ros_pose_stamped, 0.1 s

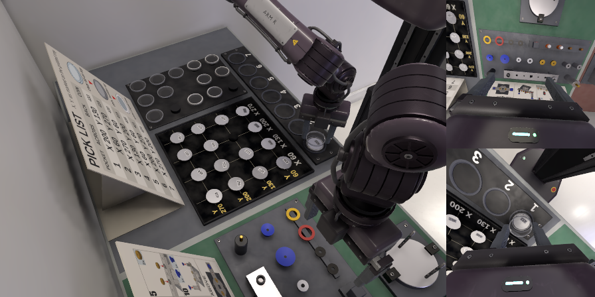R 179 -10 50, 0 0 -100, -70 71 0, 50. L 417 287 236, 0 0 -100, 0 100 0, 110. Base. Camera 658 396 742, -28 -55 -79, -88 47 -2
right_pose: {position: {x: 0.1788, y: -0.0100, z: 0.0496}, orientation: {x: 0.381, y: -0.925, z: 0.001, w: 0.002}}
right_gripper: {position: 0.0499}
left_pose: {position: {x: 0.4169, y: 0.2872, z: 0.2362}, orientation: {x: 0.000, y: -1.000, z: 0.001, w: 0.001}}
left_gripper: {position: 0.1100}
base: {forward: 0.0000, left: 0.0000, turn_left: 0.000}

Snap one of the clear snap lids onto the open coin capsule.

right_pose: {position: {x: 0.1767, y: -0.0085, z: 0.0469}, orientation: {x: 0.381, y: -0.925, z: 0.000, w: 0.001}}
right_gripper: {position: 0.0416}
left_pose: {position: {x: 0.4171, y: 0.2865, z: 0.2361}, orientation: {x: 0.000, y: -1.000, z: 0.001, w: 0.001}}
base: {forward: -0.0001, left: -0.0002, turn_left: 0.000}
